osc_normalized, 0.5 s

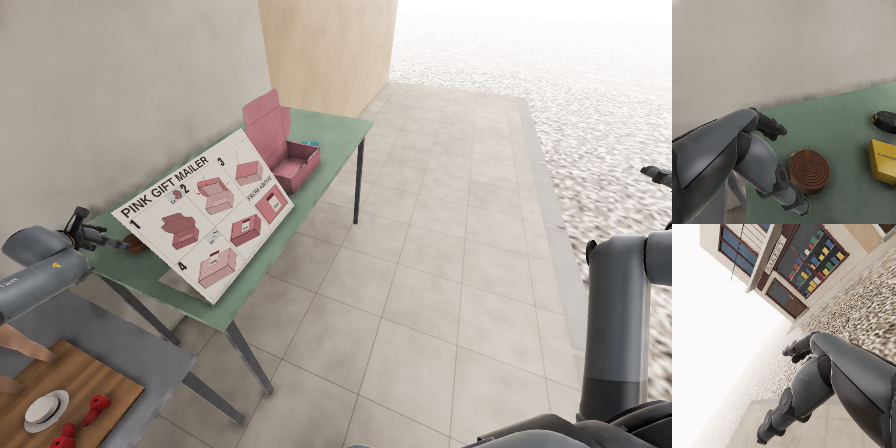R 347 -681 366, 89 -45 -2, -45 -89 -3, 96, tips 17 -13 122, 29 106 123, 6 107 125, -18 107 121. L 762 476 72, 45 -35 -82, -63 -77 -1, 95, tips 17 10 123, 28 -100 125, 6 -103 125, -13 -40 66. Base. Camera 131 -20 615, 70 -17 -70, -24 -97 0

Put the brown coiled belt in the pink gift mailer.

[0.000, 0.000, 0.000, 0.000, 0.000, 0.000, -1.00, 0.000, 0.000, 0.000, 0.000, 0.000, 0.000, 0.000, 0.000, 0.000, 0.000, 0.000, 0.000, 0.125, -0.098, -0.100, 0.000, 0.000, 0.000, -0.87, -0.001, -0.008, 0.004, -0.002, 0.008, -0.002, 0.000, 0.009, 0.000, 0.000, 0.000, 0.000, 0.000, 0.000, 0.000]
